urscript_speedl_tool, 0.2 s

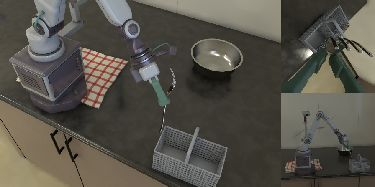R 69 567 490, 44 82 -37, 11 -46 -88, 5. Camera 825, 1 74 67, 100 -1 0

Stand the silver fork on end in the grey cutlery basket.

speedl(in_tool([-0.006, 0.036, 0.032, 0.22, 0.46, 0.68]), a=5)
rq_move(255)
